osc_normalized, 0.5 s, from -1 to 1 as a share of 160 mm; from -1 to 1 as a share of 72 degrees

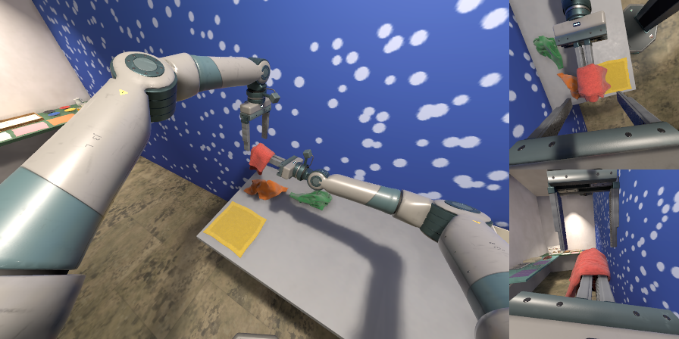R 752 3 422, 58 82 0, 80 -56 -21, 8. L 759 29 482, 0 0 -100, -82 58 0, 108. Base. Head 3 40. Camera 143 3 852, 76 4 -65, 5 -100 0

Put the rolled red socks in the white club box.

[0.000, 0.000, 0.000, 0.000, 0.000, 0.000, 0.88, -0.003, -0.003, -0.366, 0.001, 0.003, 0.000, -0.69, 0.000, 0.000, 0.000, 0.000, 0.000]
